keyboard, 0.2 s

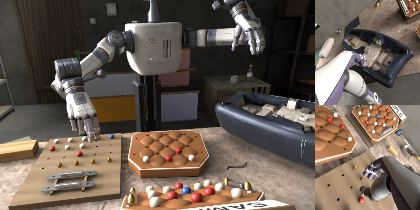R -219 340 623, 0 100 0, 53 0 -85, 27, tips 15 26 125, 24 68 126, 6 68 126, -10 40 66, -21 39 60. L 343 126 912, 0 100 0, -38 0 92, 96, tips 15 12 123, 21 -106 124, 4 -106 125, -13 -107 122, -28 -104 102. Base. Camera 436, -1 36 93, 100 2 0

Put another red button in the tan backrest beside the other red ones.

R> a29 f8 w2
